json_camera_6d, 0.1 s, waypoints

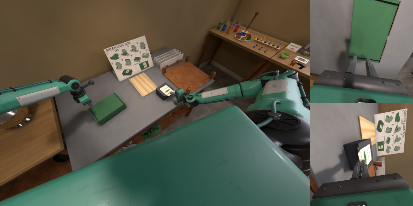R 138 -78 849, -55 -29 78, -31 -80 -52, 4. L -443 12 715, 1 55 84, 68 61 -40, 28. Base. Head -22 57. Camera 758, 0 -54 -84
{"right": {"position": [0.138, -0.078, 0.849], "rotation": [-0.772, 0.529, -0.353, -0.312, -0.798, -0.515], "gripper": 0.004}, "left": {"position": [-0.443, 0.012, 0.715], "rotation": [0.733, -0.572, 0.369, 0.681, 0.611, -0.404], "gripper": 0.028}, "base": [0.000, 0.000, 0.000], "head": [-0.387, 0.995]}

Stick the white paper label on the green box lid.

{"right": {"position": [0.137, -0.077, 0.848], "rotation": [-0.772, 0.528, -0.353, -0.312, -0.799, -0.514], "gripper": 0.001}, "left": {"position": [-0.443, 0.012, 0.714], "rotation": [0.731, -0.571, 0.373, 0.682, 0.609, -0.405], "gripper": 0.028}, "base": [0.000, 0.000, 0.000], "head": [-0.385, 0.994]}
